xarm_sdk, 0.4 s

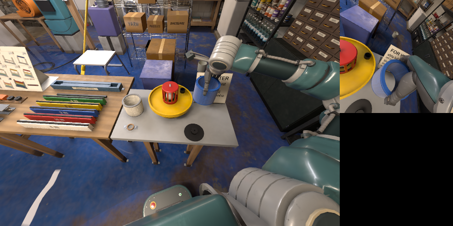R 489 -331 243, 0 0 -100, 81 -58 0, 96, tips 15 -16 120, 21 111 120, 4 110 124, -12 107 121, -27 101 104. Base. Camera 123 -28 599, 58 -18 -80, -31 -95 0
arm.set_servo_cartesian([488.7, -330.8, 242.9, -179.8, 0.1, 54.3])
arm.set_gripper_position(850)
arm.move_thumb(15.2, -15.6, 120.4)
arm.move_index(21.2, 111.4, 119.7)
arm.move_middle(3.8, 110.1, 123.9)
arm.move_ring(-12.5, 106.7, 121.3)
arm.move_little(-27.3, 100.8, 104.1)
base.move(0.0, 0.0, 0.0)

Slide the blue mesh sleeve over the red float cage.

arm.set_servo_cartesian([534.8, -266.3, 295.3, -180.0, 0.1, 77.8])
arm.set_gripper_position(846)
arm.move_thumb(11.5, -9.3, 121.6)
arm.move_index(20.8, 103.1, 122.5)
arm.move_middle(4.6, 99.3, 125.8)
arm.move_ring(-12.4, 101.9, 123.1)
arm.move_little(-28.0, 103.8, 102.3)
base.move(-0.2, 0.0, 0.0)
